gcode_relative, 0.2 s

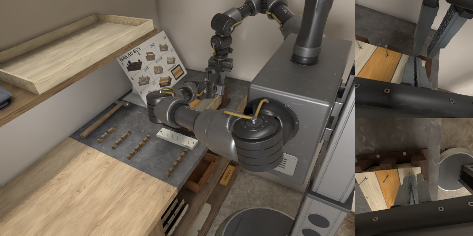R 448 -334 933, 0 0 -100, -99 -16 0, 14. L 455 -318 901, 14 -86 -48, -99 -16 0, 2. Base. Camera -36 672 1589, 48 -62 -62, -83 -56 -9

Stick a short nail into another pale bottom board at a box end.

T1 G91 G1 X0.0 Y0.0 Z1.3
T2 G91 G1 X0.0 Y0.0 Z0.0 A0.0 B0.0 C0.0 S14.9
